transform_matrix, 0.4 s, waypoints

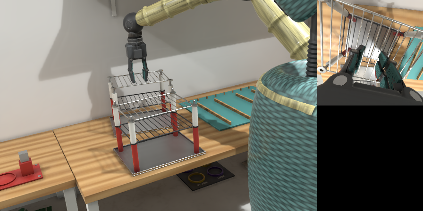R 852 36 223, 0 0 -100, -36 -93 -1, 42. Base. Camera -430 775 651, 78 -51 -36, -57 -82 -8
matrix: 0.931 -0.365 0.004 0.852 -0.365 -0.931 0.005 0.036 0.002 -0.006 -1.000 0.223; gripper: 0.042
base: 0.000 0.000 0.000

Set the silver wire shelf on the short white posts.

matrix: 0.931 -0.365 0.009 0.851 -0.365 -0.931 0.004 0.036 0.007 -0.007 -1.000 0.204; gripper: 0.032
